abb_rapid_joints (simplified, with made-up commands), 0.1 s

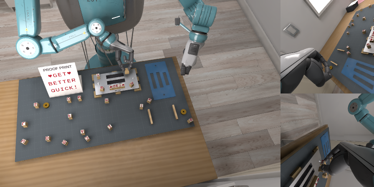R joints 48 21 -87 125 1 -69 -2, 365 57 78, 67 -2 -74, 3 100 0, 3, tips 15 33 124, 17 58 125, 7 44 64. L joints 33 37 -7 121 49 -95 5, 482 270 184, 0 0 -100, -91 42 0, 0, tips 17 -42 106, 19 -54 107, 7 -44 68. Torso joints 294. Base. Camera 868 -30 876, -41 14 -90, 22 97 5
T_ROB_R: MoveAbsJ [48.2,20.5,-86.5,125.3,0.9,-69.0,-2.4], v10, fine, tool0;
T_ROB_R: g_MoveTo 3.0;
T_ROB_R: Set_thumb [15.2,32.9,123.7];
T_ROB_R: Set_index [16.7,57.8,124.8];
T_ROB_R: Set_middle [6.6,44.1,63.6];
T_ROB_L: MoveAbsJ [32.7,37.4,-6.6,120.6,49.5,-95.5,4.8], v10, fine, tool0;
T_ROB_L: g_MoveTo 0.0;
T_ROB_L: Set_thumb [17.3,-41.6,105.9];
T_ROB_L: Set_index [18.9,-53.5,107.5];
T_ROB_L: Set_middle [6.7,-43.6,67.9];
Set_torso [293.7];
Set_base [0.0,0.0,0.0];

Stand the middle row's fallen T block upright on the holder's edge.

T_ROB_R: MoveAbsJ [49.7,19.9,-83.9,125.7,7.6,-70.7,-2.2], v150, fine, tool0;
T_ROB_R: g_MoveTo 0.0;
T_ROB_R: Set_thumb [17.2,44.9,120.8];
T_ROB_R: Set_index [18.0,46.6,120.7];
T_ROB_R: Set_middle [6.6,44.5,63.0];
T_ROB_L: Set_thumb [17.7,-42.9,105.5];
T_ROB_L: Set_index [19.1,-52.3,106.2];
T_ROB_L: Set_middle [5.8,-43.7,67.3];
